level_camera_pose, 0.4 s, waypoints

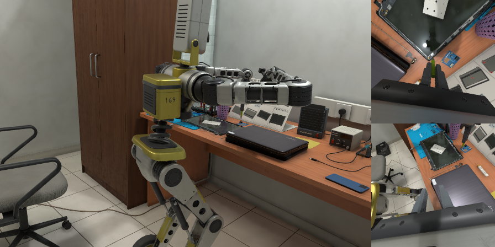R 324 322 1482, -35 71 61, 87 0 49, 30. L 360 447 1841, -2 100 2, 26 -1 97, 10. Base. Camera 1320, 1 29 96, 100 -4 0
R581581620465571561587500549030 L590612710498600502526499597010 B500500500

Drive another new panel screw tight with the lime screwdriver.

L590612710497600502434497575000
